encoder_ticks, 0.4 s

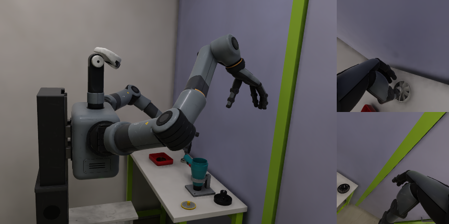R joints 90 85 -42 106 92 -98 44, 540 -276 524, 0 0 -100, 100 0 0, 96, tips 17 -13 122, 29 106 123, 6 107 125, -18 107 121. L joints 84 73 -116 88 59 -55 110, 648 468 65, 1 1 -100, -54 -84 -1, 26, tips 17 -26 123, 25 -68 125, 6 -68 125, -13 -40 67. Torso joints 615. Base. Camera -50 -1192 717, 31 92 -22, 95 -31 6
3074,3017,1569,3251,3093,937,2544,96,17,-13,122,29,106,123,6,107,125,-18,107,121,3004,2874,732,3045,2714,1424,3303,26,17,-26,123,25,-68,125,6,-68,125,-13,-40,67,615,0,0,2048

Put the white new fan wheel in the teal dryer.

3074,3018,1570,3252,3093,937,2544,96,17,-13,122,29,106,124,6,107,125,-18,107,121,2964,2851,732,3024,2685,1446,3336,16,17,-31,123,25,-62,124,6,-63,124,-13,-40,67,615,0,0,2048
